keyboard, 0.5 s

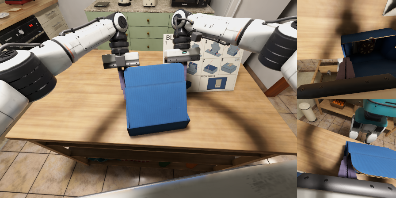R 141 374 345, 8 85 -52, -99 -1 -16, 2. L -89 374 311, 8 85 -52, 99 -1 14, 2. Base. Head -9 52. Camera 1360, 0 78 62, 100 0 0

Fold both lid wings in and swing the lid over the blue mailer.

R> x2 L> z14
